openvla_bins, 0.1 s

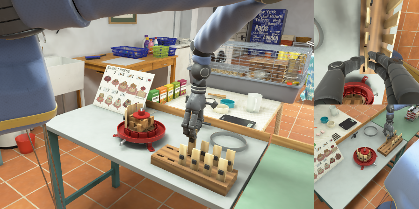R 151 120 1032, -7 95 30, -58 20 -79, 4, tips 0 -14 175, 15 11 178, -15 12 177. Base. Camera 1415, 4 -94 -34

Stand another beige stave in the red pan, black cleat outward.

119 115 129 127 130 129 0 128 128 128 128 128 128 128 128 128 128 128 128
